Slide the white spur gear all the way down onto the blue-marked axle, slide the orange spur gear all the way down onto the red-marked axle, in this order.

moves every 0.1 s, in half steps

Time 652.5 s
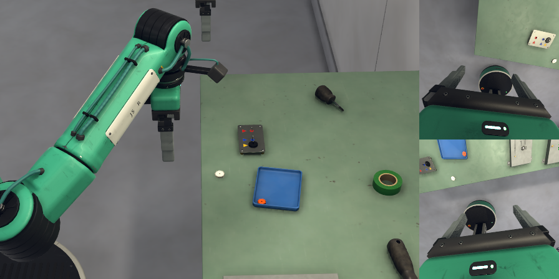C540 R479710496499600500502500400110e425693430 L495727620499600500502500400110e432710677

R498498500500500500460 L498498500
R501504508500494500460e504494504
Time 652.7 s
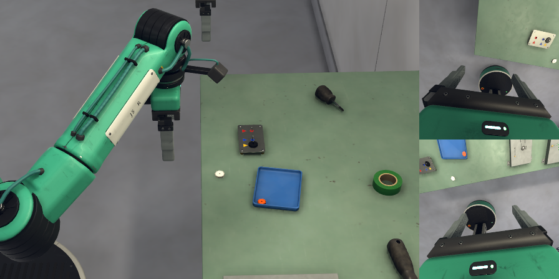C540 R479711496499600500502500400095e425693430 L495727620499600500502500400110e432710677

R507514519500482500460e506488506
R517528535500470500460e515478515
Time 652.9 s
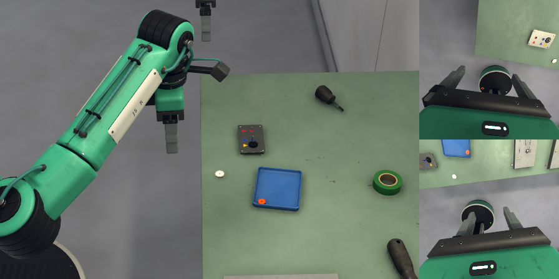C540 R480713498499600500511500401055e426692431 L495727620499600500502500400110e432710677

R524544550500458498468e522468522
R531554560500450498500e526464530 Le502498498
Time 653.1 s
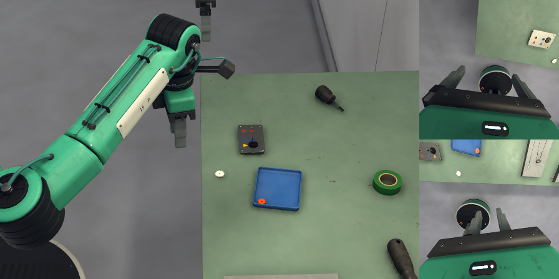C540 R483718504499600500527500404034e428689433 L495727620499600500502500400110e432710677

R533558566500450498500e538480545
R535560568500450500500e542508553
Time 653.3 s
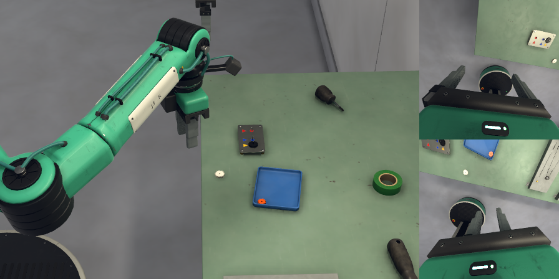C540 R487725512499600499545500411034e431686437 L495727620499600500502500400110e432710678

R535562570500448500500e542520557
R535564568500448498500
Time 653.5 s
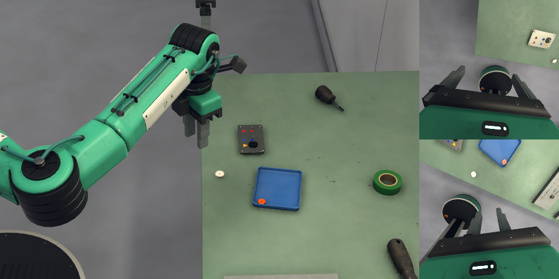C540 R491732519499600499562500421034e436688443 L495727620499600500502500400110e432710678

R533564568500450498500
R531568566500450498500
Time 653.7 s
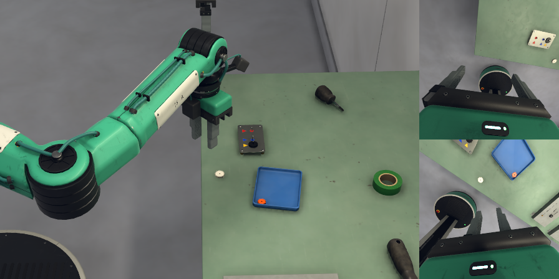C540 R495739526499600499575500434034e440691449 L495727620499600500502500400110e432710677

R531570562502448498500
R528574556502448498500
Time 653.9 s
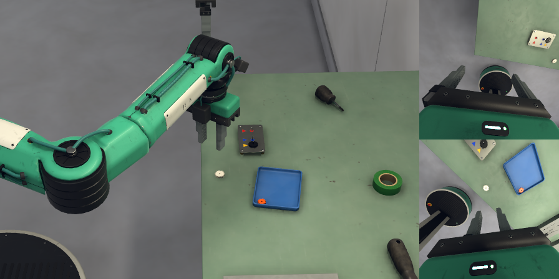C540 R498747533499600500587500450034e443694456 L495727621499600500502500400110e432710678

R526576548500450498500
R519572537500450498500
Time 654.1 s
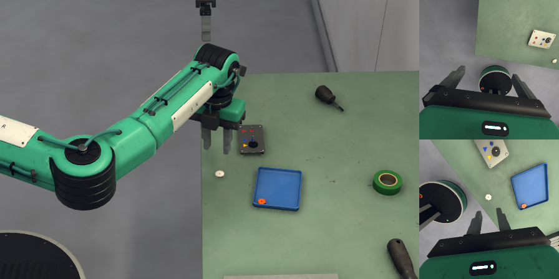C540 R501756538500600500595500467034e445699462 L495727621499600500502500400110e432710678

R510562521500450500500
R503548510500456500500
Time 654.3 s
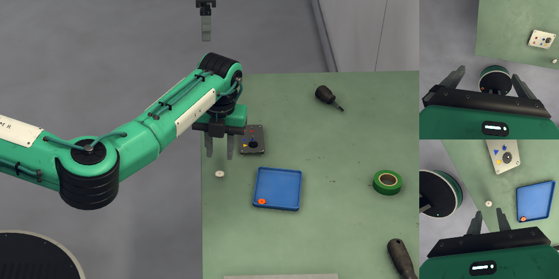C540 R502762540499600499599501485034e446702465 L495727621499600500502500400110e432710678

R500532502500466498500
R498518498502480498500
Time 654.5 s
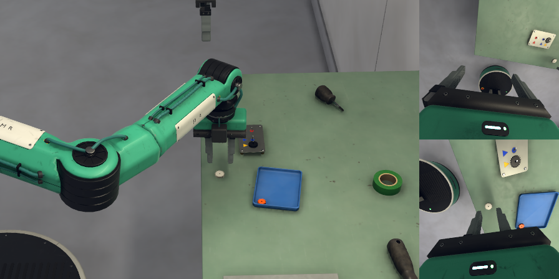C540 R502766540500600500600500497034e446704466 L495727621499600500502500400110e432710678

R498506498500492500500
R498500500500498500500
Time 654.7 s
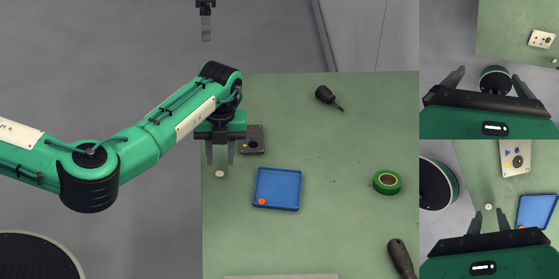C540 R502766540500600500600500499034e446704466 L495727620499600500502500400110e432710678

R498498500
hold
hold
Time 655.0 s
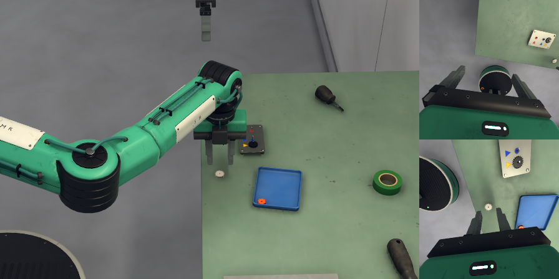C540 R502766540500600500600500499034e446704466 L495727621499600500502500400110e432710678

hold
R496496498
hold
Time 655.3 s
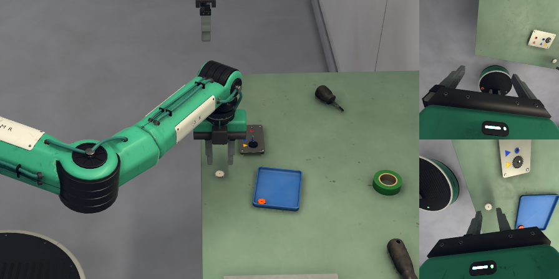C540 R502766540500600500600500498034e446704465 L495727621499600500502500400110e432710678

R496496498
hold
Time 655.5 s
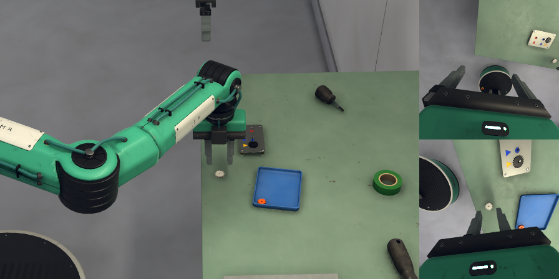C540 R501766540500600500600500498034e445704465 L495727621499600500502500400110e432710678

hold
R498516500
